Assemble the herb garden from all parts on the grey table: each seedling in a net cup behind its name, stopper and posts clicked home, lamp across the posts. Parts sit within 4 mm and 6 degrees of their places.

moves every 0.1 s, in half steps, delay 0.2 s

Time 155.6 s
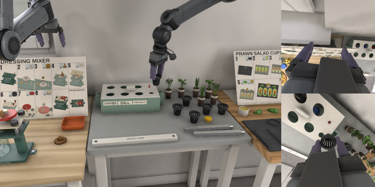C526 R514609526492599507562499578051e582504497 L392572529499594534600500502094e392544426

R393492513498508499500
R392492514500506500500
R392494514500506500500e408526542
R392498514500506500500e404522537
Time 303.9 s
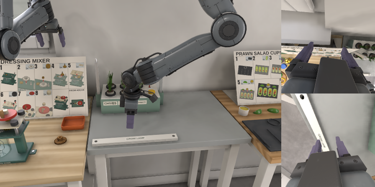C526 R493636452496600505494495600050e568531432 L392572529499594534600500502094e392544426

R516512483494492493500
R509506491497496497500
hold
hold
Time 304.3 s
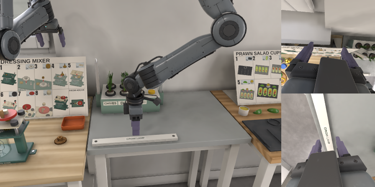C526 R497639448501600501486499599050e568531432 L392572529499594534600500502094e392544426

hold
R499516497
R500534496499500502500
R499544497
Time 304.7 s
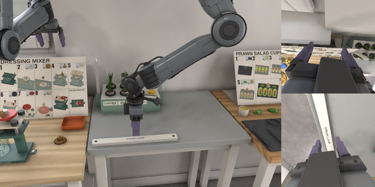C526 R497640447501600501486499599050e567532432 L392572529499594534600500502094e392544426

R500548500
R500538500
R500524500
R500512500
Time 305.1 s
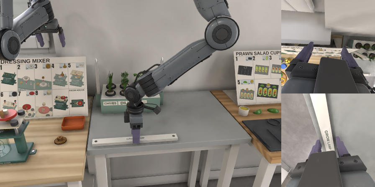C526 R497650447500600500486500599050e563535432 L392572529499594534600500502094e392544426

hold
hold
R500500500498498499472
hold
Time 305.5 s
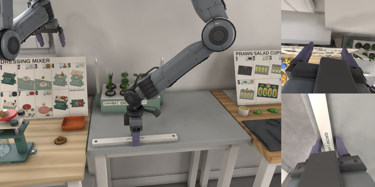C526 R497651447500600501486499599050e562535432 L392572529499594534600500502094e392544426

R500500500500500500500
hold
hold
hold
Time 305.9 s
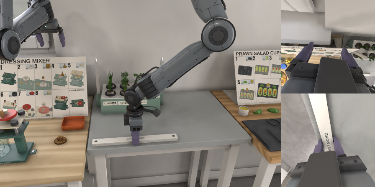C526 R497651447500600500486500599032e561535432 L392572529499594534600500502094e392544426

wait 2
R500484509
R498464519
R495444540
R491430558
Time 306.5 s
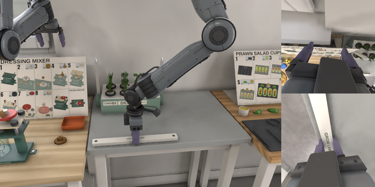C526 R497649448500600500486500599031e563534432 L392572529499594534600500502094e392544426

R489424572500502500500
R487424576
R487426576
R487426577
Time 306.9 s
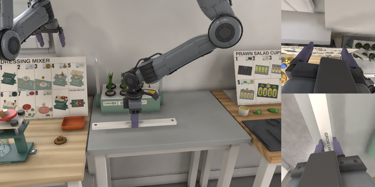C526 R495633461500600500487500599031e567532433 L392572529499594534600500502094e392544426

R488426580500502500500
R487428582
R489428581500502500500
R489428581
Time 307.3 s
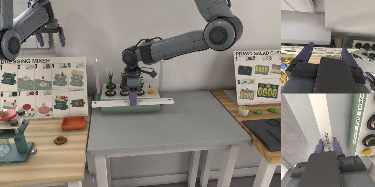C526 R492617479500600500487500599031e558535425 L392572529499594534600500502094e392544426

R489428581
R489426581501502498500
R489426583
R487426582502502501500
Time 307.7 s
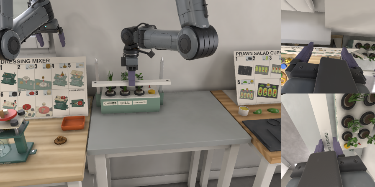C526 R490601496500600500488500599031e535541422 L392572529499594534600500502094e392544426

R486428584
R487436582
R488450574
R490466561
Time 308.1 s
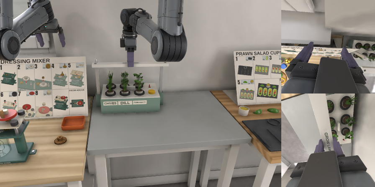C526 R488585514499600500489500599031e518545434 L392572529499594534600500502094e392544426

R494490541
R499508522
R498510508
hold
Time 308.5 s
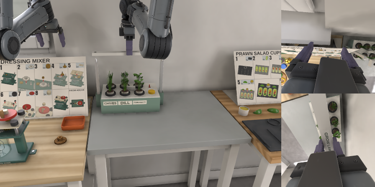C526 R486580526500600500489500599031e514546443 L392572529499594534600500502094e392544426

hold
hold
hold
R500504500
R500508500
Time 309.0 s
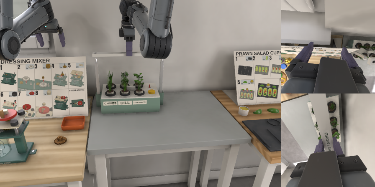C526 R486581526500600500489500599031e514546443 L392572529499594534600500502094e392544426

R500510500499502497500
R500512500
R500510500500500500500
R501510498
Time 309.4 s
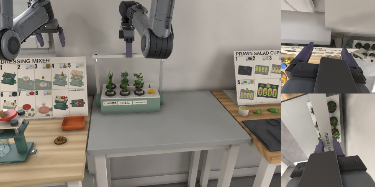C526 R486583526501600500490500600031e516546444 L392572529499594534600500502094e392544426

R501510498
R500510500
R500510500
R500512500
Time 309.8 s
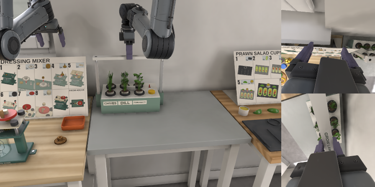C526 R486586526500600500490500599031e516546443 L392572529499594534600500502094e392544426

R500510500
R499510502500500500512
hold
R500502500
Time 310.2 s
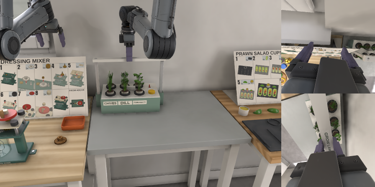C526 R486588526500600500490500599031e517547444 L392572529499594534600500502094e392544426

hold
hold
hold
R503482499
R508462497500500500540
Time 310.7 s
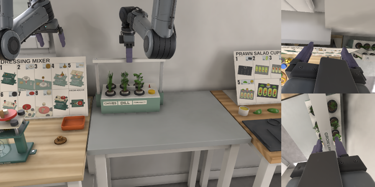C526 R486589526500600500490500599043e517547444 L392572529499594534600500502094e392544426

R529448485500500500540
R553446471500500500540
R575464457500500500540
R585486453500500500535
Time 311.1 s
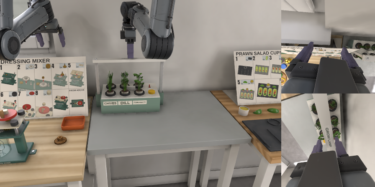C526 R490580524500600500490500599052e514546439 L392572529499594534600500502094e392544426

R579496457
R564498466
R544498476
R529498485499500497500
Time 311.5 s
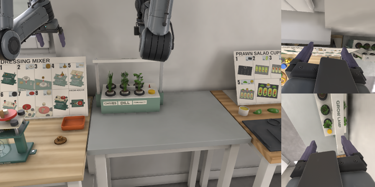C526 R508576514500600500490500599094e512542426 L392572529499594534600500502094e392544426

R514500493
hold
hold
R500500500
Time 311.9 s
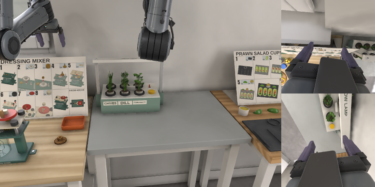C526 R513576511501600500490500599094e512542424 L392572529499594534600500502094e392544426

hold
hold
hold
hold
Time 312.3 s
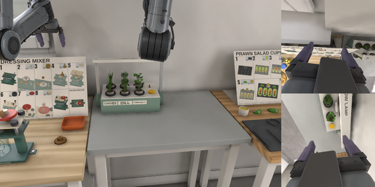C526 R513576511501600500490500599094e512542424 L392572529499594534600500502094e392544426

hold
hold
hold
hold
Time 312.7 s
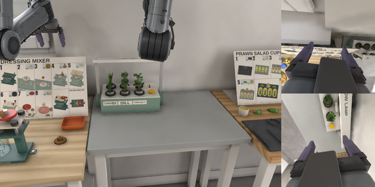C526 R513576511501600500490500599094e512542424 L392572529499594534600500502094e392544426

done
